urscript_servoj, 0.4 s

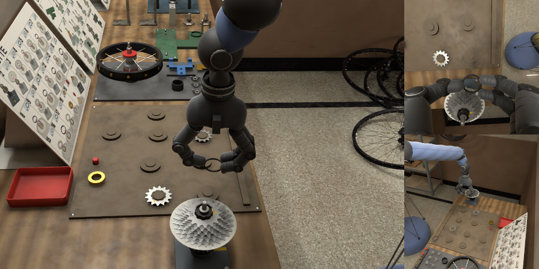R joints -26 130 19 113 -64 27 2, 647 -507 143, -2 0 -100, -69 73 1, 28, tips 0 -27 158, 15 24 160, -15 24 160. Torso joints 587. Base. Camera 1137 -88 728, -58 -54 -62, -70 71 4
servoj([-0.4620, 2.2697, 0.3335, 1.9697, -1.1132, 0.4787, 0.0316])
rq_move(208)
set_thumb([0.000, -0.027, 0.158])
set_index([0.015, 0.024, 0.160])
set_middle([-0.015, 0.024, 0.160])
set_torso([0.587])
set_base([0.000, 0.000, 0.0000])

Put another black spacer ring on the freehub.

servoj([-0.5870, 2.3940, 0.4338, 1.8502, -1.0621, 0.5434, 0.1111])
rq_move(233)
set_thumb([0.000, -0.024, 0.157])
set_index([0.015, 0.023, 0.159])
set_middle([-0.015, 0.023, 0.159])
set_base([0.000, 0.000, 0.0006])
